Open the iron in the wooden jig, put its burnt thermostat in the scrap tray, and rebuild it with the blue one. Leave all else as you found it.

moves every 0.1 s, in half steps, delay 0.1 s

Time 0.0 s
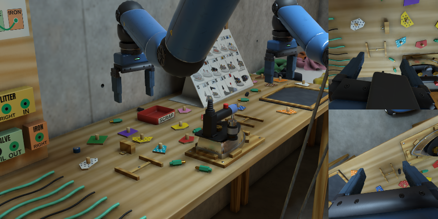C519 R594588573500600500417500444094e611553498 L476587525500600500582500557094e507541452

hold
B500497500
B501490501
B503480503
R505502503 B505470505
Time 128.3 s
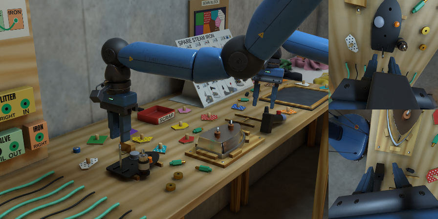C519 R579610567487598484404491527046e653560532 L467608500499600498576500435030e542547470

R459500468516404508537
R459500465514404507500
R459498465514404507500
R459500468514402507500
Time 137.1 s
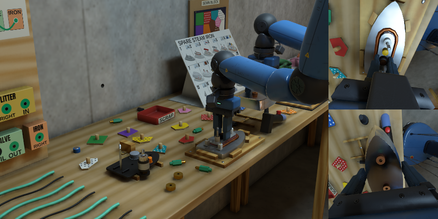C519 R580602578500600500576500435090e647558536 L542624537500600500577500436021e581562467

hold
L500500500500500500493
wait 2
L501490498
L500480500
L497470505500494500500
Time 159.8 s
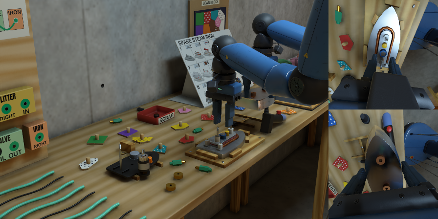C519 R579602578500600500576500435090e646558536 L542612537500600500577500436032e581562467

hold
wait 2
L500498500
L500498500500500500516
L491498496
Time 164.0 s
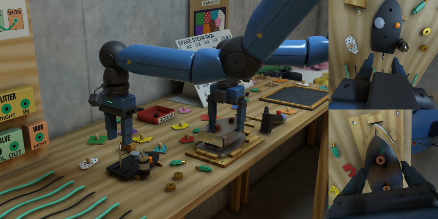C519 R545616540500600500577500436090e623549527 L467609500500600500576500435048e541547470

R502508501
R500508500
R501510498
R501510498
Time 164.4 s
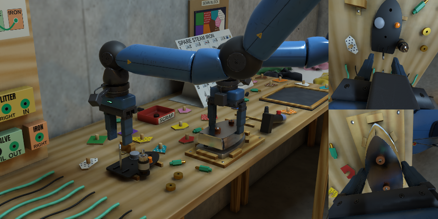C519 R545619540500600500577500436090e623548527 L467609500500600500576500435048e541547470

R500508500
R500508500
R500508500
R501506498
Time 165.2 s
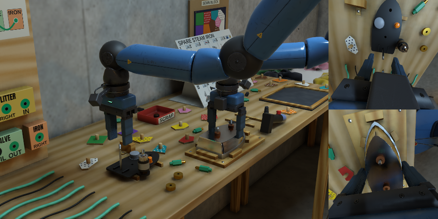C519 R545622540500600500577500436090e622548527 L467609500500600500576500435048e541547470

hold
hold
R500500500500500500510
hold
hold
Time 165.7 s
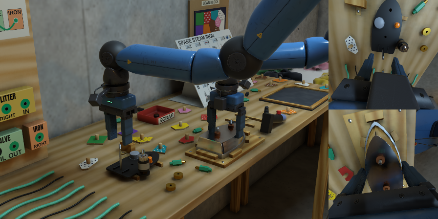C519 R545622540500600500577500436090e622548527 L467609500500600500576500435048e541547470

hold
hold
hold
R503498499
R503492499
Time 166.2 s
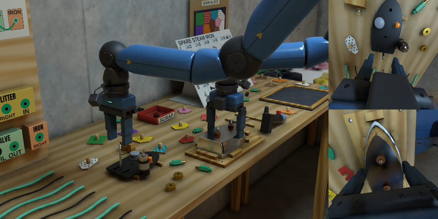C519 R545622540500600500577500436094e622548528 L467609500500600500576500435048e541547470

R503484499
R500472500
R500462500
R500458500
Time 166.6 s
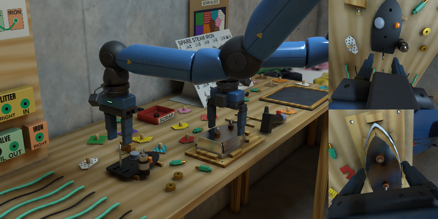C519 R545618540500600500577500436094e623548527 L467609500500600500576500435048e541547470

R501462498
R500472500
R500484500
hold
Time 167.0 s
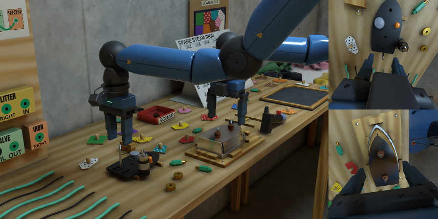C519 R545610540500600500577500436094e624549527 L467609500500600500576500435048e541547470

hold
R507500504498512499460 L500502500500500500474
R513500509497528501460 L498504499
R522502517496552502460 L498512496499498502500
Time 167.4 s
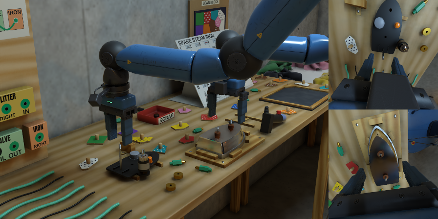C519 R545610540500600499574499433094e624549527 L467610500500600500576500435048e541547470

R533504527495574504464 L499522497
R539504531493588503500 L501534498
R544504532490596500500 L500544500
R544504535489598498500 L500548500500500500500
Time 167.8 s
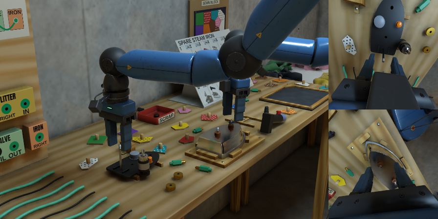C519 R552610546497600496531497405054e632553529 L467615499500600500577500436036e541547470

R543506534489600498500 L500544500
R543506534489600498500 L500532500
R544504535488600497500 L500520500500500500478
R544504535486600495500 L500508500
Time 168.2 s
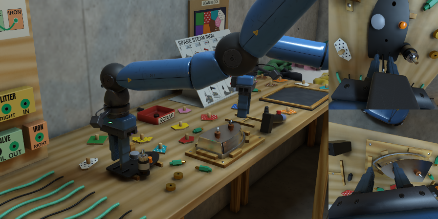C519 R562612553493599491457489410048e641557531 L467624499500600500577500436022e539545471

R544504535485600494500
R543504534484598492500
R543504534482598490500
R541504535481598489500
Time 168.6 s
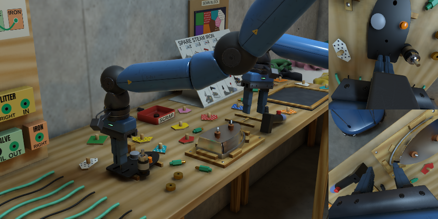C519 R571612561489598487407485466048e649560532 L467625499500600500577500436005e538545471

R543506534481598489500
R539504531482590488500
R535504526483578489500
R525502520487558491500
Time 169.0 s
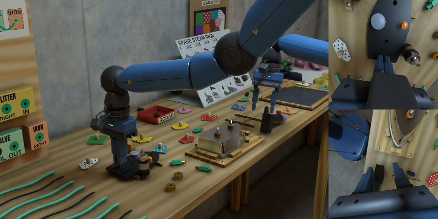C519 R581613568485597482408493538048e654561532 L467625499500600500577500436005e538545471

R515502513492536494500
R507500507497518498500
hold
hold
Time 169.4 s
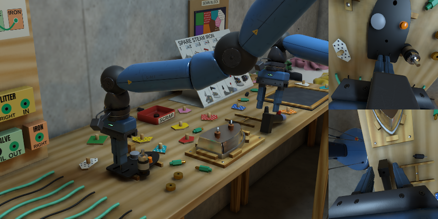C519 R585614571483596480424500565048e657561533 L467625499500600500577500436005e538545471

hold
hold
L500490500
L502476501
L508456503
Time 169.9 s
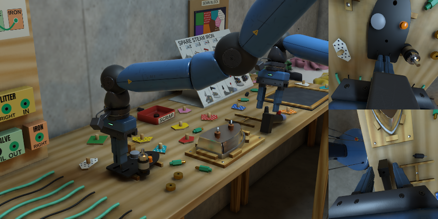C519 R584614571483596480424500565048e657561533 L467624499500600500577500436005e538545471

L518444505
L539444514
L559450523
L579458529
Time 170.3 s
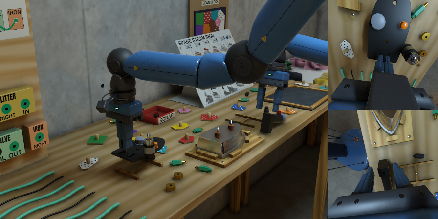C519 R584614571483596480424500565048e657561533 L473613502499600500577500436005e544549470

L592464535
L598468537
L598472537
L600478538501500498500
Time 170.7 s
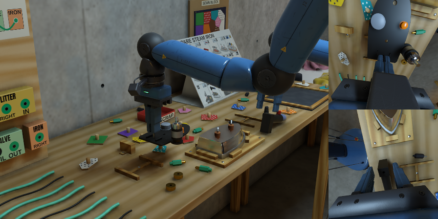C519 R585614571483596480424500565048e657561533 L493605509499600500577500436005e559557469

L601484539
L601488539
L600492538
L592496535
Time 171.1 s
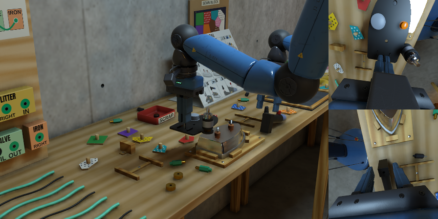C519 R585614571483596480424500565048e657561533 L515602517499600500577501436005e572561466

L578500531
L555506522
L533510512
L513510506
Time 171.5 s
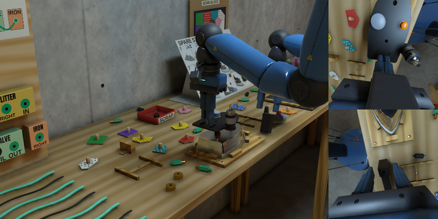C519 R585614571483596480424500565048e657561533 L530603523499600500577501436005e579562463

L503508502
hold
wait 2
L501500498
L501502498503500499500
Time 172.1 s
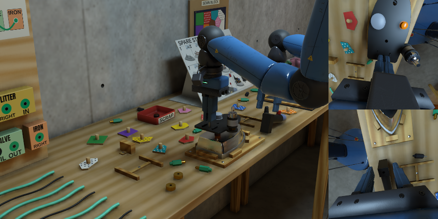C519 R584614571483596480424500565048e657561533 L530604523500600500577500436005e580562463

L501504498
L500506500
L500508500
L500510500
